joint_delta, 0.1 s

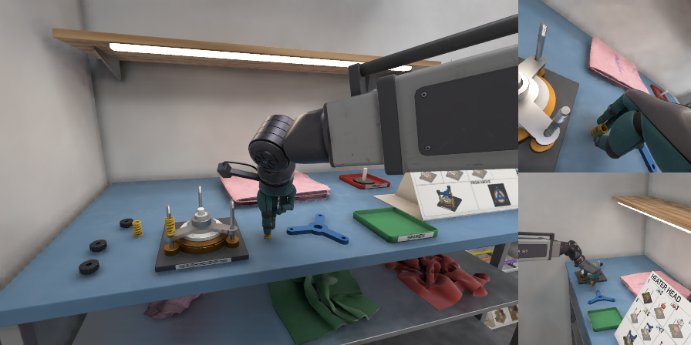R joints -40 77 41 -36 -60 72, 547 310 36, 0 0 -100, 95 -31 0, 11, tips 16 34 122, 23 62 123, 6 58 123, -8 30 72, -17 31 64. Torso joints 715. Base. Camera 72 425 291, 95 -18 -26, -18 -98 2

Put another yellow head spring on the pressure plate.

R500530495510475480489t499504499i500499500m500495499r500499497l501500499 B500500500
